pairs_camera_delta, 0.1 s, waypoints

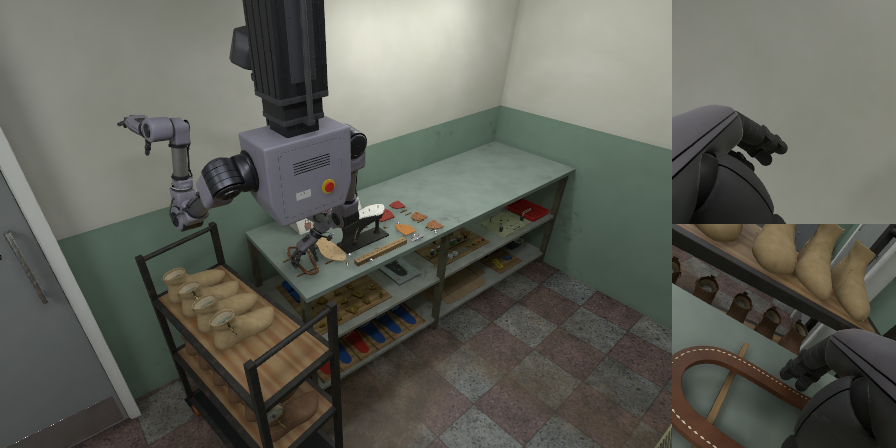R -146 185 1977, -2 88 47, -90 19 -40, 96, tips 15 -11 123, 26 104 125, 5 104 125, -11 40 66, -27 37 59. L -690 -303 1445, -50 44 75, 47 86 -19, 96, tips 15 12 123, 26 -105 124, 5 -106 125, -16 -106 122, -40 -102 103. Base. Camera 1232, -3 -84 -54

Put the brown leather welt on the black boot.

R: position x=+1 y=+2 z=+1 thumb thumb_x=+0 thumb_y=+1 thumb_z=+0 index index_x=+0 index_y=-1 index_z=+0 ring ring_x=+0 ring_y=+0 ring_z=+1 little little_x=+0 little_y=+0 little_z=+0 | L: position x=+0 y=+0 z=+0 rotation rx=-0.1 ry=+0.1 rz=-0.2 | base forward=+0 left=+0 turn_left=+0.0
